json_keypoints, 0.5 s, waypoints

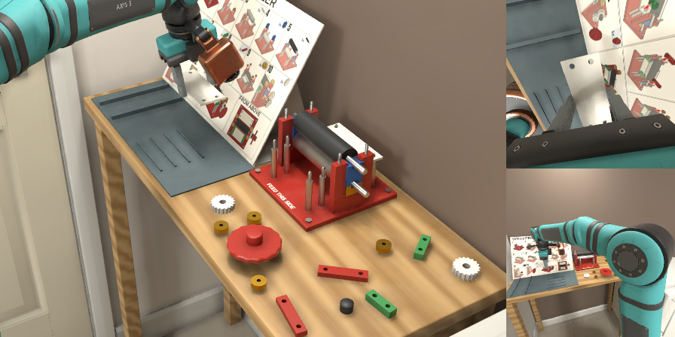R 682 263 101, 15 -1 -99, 98 -11 15, 55. Base. Camera -31 -902 837, 49 66 -57, 81 -59 0
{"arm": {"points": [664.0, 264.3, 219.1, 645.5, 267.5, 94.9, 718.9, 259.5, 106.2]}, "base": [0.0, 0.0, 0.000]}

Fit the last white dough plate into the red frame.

{"arm": {"points": [669.1, 64.4, 288.3, 659.0, 65.4, 164.5, 721.5, 58.8, 175.9]}, "base": [0.0, -0.2, 0.000]}
